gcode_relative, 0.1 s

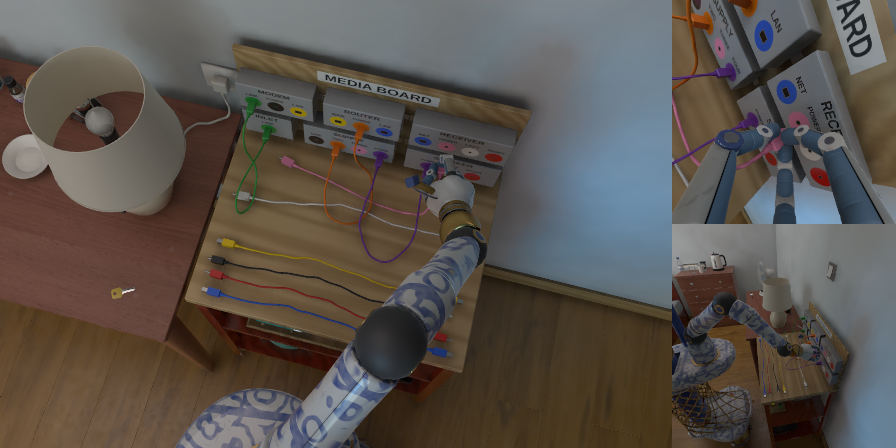R 691 -239 954, 84 15 -53, 39 -83 39, 6, tips 0 -13 146, 4 3 142, -12 9 146. Base. Camera 92 -105 2248, 33 4 -94, 12 -99 0

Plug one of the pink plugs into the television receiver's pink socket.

G91 G1 X0.0 Y0.0 Z0.0 A0.0 B0.0 C0.0 S0.0
